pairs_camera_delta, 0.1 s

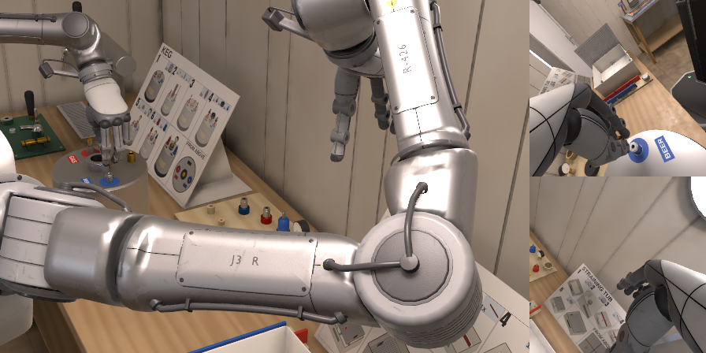R 127 -53 1032, -3 88 48, 68 -33 65, 104, tips 9 -10 133, 25 112 135, 7 113 135, -11 113 131. L -307 -40 1563, 1 88 47, -54 -39 74, 1, tips 17 -41 134, 26 -58 136, 7 -57 135, -11 -44 66. Base. Camera 980, 3 -88 -48

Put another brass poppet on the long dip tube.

R: position x=+0 y=+0 z=+0 rotation rx=+0.0 ry=+0.0 rz=+0.0 | L: position x=-2 y=+6 z=+3 rotation rx=-0.3 ry=+0.3 rz=+0.7 grip=-1 thumb thumb_x=+0 thumb_y=-4 thumb_z=-1 index index_x=-1 index_y=+2 index_z=-1 middle middle_x=+0 middle_y=+2 middle_z=-1 ring ring_x=+0 ring_y=+0 ring_z=+0 | base forward=+0 left=+0 turn_left=+0.0
